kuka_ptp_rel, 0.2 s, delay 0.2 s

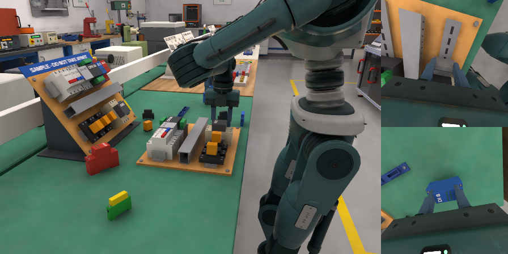R joints 68 78 -97 92 84 -62 29, 384 -475 79, 0 0 -100, -22 -98 0, 44. L joints 60 3 -101 100 58 -84 11, 274 -69 58, 0 0 -100, -100 1 0, 41. Torso joints 492. Base. Camera 171 865 420, 21 -91 -37, -98 -22 0

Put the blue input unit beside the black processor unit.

R: PTP_REL {A1 0.64, A2 0.64, A3 0.81, A4 0.74, A5 0.22, A6 -1.44, A7 -0.06}
R: GRIP(35.0)
L: PTP_REL {A1 -0.01, A2 -0.13, A3 0.03, A4 -0.19, A5 0.03, A6 0.00, A7 -0.06}
L: GRIP(31.9)
